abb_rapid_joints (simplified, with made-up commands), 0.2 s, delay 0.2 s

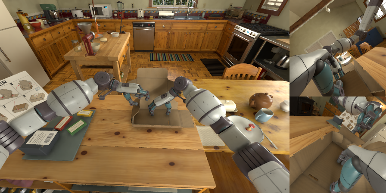R joints 64 21 -46 77 78 -83 -62, 718 -7 23, 1 1 -100, -16 99 1, 80, tips 22 8 153, 30 108 154, 6 109 154. L joints 62 49 -51 95 121 -54 -67, 677 108 147, 7 -52 -85, -10 85 -52, 32, tips 23 -22 139, 23 -96 140, 8 -54 93. Torso joints 524. Base. Head 9 41. Camera 161 12 647, 75 11 -66, 15 -99 0
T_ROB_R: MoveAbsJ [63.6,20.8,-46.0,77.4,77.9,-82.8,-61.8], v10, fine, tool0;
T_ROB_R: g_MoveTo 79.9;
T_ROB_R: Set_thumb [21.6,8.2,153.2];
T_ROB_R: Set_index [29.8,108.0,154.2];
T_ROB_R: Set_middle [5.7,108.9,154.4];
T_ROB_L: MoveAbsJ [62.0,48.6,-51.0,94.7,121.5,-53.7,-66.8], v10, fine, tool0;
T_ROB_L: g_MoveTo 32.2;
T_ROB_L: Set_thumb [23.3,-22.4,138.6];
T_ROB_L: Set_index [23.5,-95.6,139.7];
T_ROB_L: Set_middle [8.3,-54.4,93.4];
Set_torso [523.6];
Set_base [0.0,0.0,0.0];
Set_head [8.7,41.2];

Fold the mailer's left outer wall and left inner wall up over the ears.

T_ROB_R: MoveAbsJ [62.9,20.4,-46.0,75.4,78.4,-82.2,-63.7], v80, fine, tool0;
T_ROB_R: g_MoveTo 65.3;
T_ROB_R: Set_thumb [22.7,14.8,153.3];
T_ROB_R: Set_index [29.8,108.2,154.2];
T_ROB_R: Set_middle [5.8,109.3,156.2];
T_ROB_L: MoveAbsJ [56.8,53.8,-44.3,90.9,131.2,-60.4,-76.8], v300, fine, tool0;
T_ROB_L: g_MoveTo 33.3;
T_ROB_L: Set_thumb [24.0,-21.3,138.5];
T_ROB_L: Set_index [23.5,-95.7,139.8];
T_ROB_L: Set_middle [8.5,-54.6,93.6];
Set_torso [522.2];
Set_base [0.1,0.0,0.0];
